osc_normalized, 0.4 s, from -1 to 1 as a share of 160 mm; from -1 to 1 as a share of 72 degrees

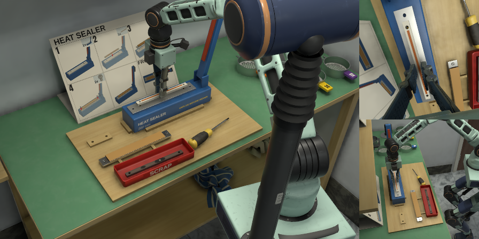R 592 165 869, -1 0 -100, -96 -26 1, 13. Camera -561 508 1806, 70 -25 -66, -32 -95 2

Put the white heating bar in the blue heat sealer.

[0.000, 0.001, -0.062, 0.000, -0.001, 0.004, 1.00]
